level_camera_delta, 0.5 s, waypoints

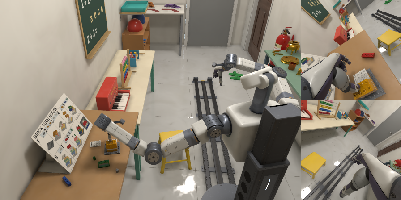R 458 841 1481, 0 100 0, -18 0 98, 96, tips 15 -12 123, 21 106 124, 4 106 125, -13 107 122, -28 104 102. L -267 981 1088, 0 100 5, 12 5 -99, 49, tips 15 -3 124, 15 -91 125, 6 -43 74, -10 -40 66, -22 -39 59. Base. Camera 1076, -1 56 83, 100 2 0

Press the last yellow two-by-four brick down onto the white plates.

R500500500 L500517499500500500499t500500500i499500500m500500500r500500500l501500499 B500500500
